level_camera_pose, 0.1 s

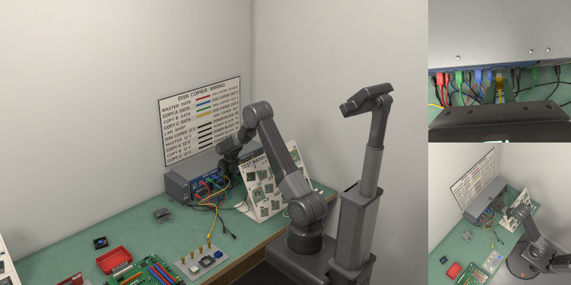R 14 1083 1790, -23 93 27, 76 0 65, 15. Base. Camera 1189, -2 44 90, 100 4 0
R504771698477593527576500565015 B500500500

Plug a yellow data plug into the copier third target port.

R503771698477593527576500565000
